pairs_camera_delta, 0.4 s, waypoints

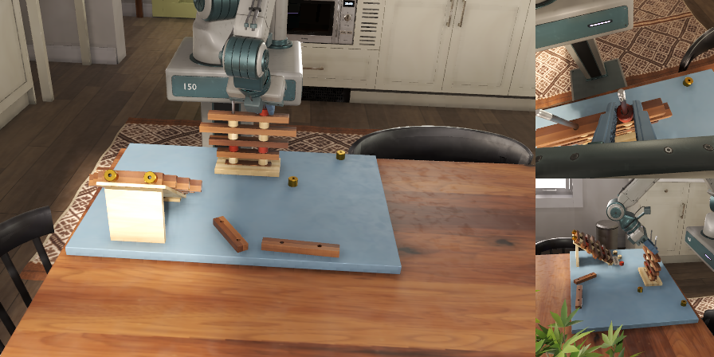R -8 -152 1261, 15 29 95, 97 13 -19, 20. Camera 1402, 3 -88 -48

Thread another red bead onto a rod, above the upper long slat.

position x=+0 y=-1 z=+0 grip=+18
